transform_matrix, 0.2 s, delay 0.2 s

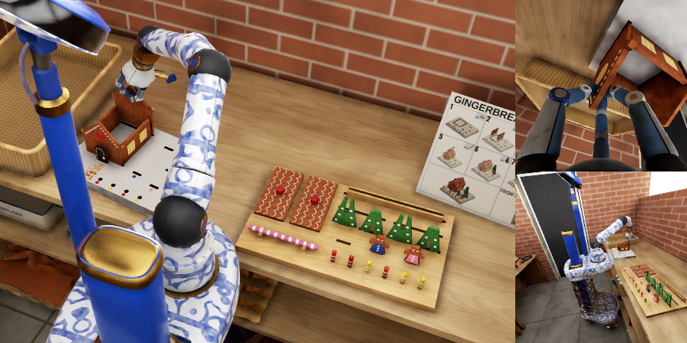R 562 401 964, 10 39 -92, -99 15 -4, 4, tips 0 -14 146, 5 5 146, -7 5 145. Base. Camera -738 -435 2216, 66 22 -72, 35 -94 3
matrix: -0.126 -0.987 0.096 0.562 -0.909 0.153 0.388 0.401 -0.398 -0.038 -0.917 0.964; gripper: 0.004; thumb: 0.000 -0.014 0.146; index: 0.005 0.005 0.146; middle: -0.007 0.005 0.145
base: 0.000 0.000 0.000

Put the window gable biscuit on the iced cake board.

matrix: -0.129 -0.986 0.110 0.562 -0.910 0.162 0.381 0.400 -0.393 -0.051 -0.918 0.962; gripper: 0.000; thumb: 0.000 -0.004 0.141; index: -0.007 -0.003 0.138; middle: 0.002 -0.001 0.138
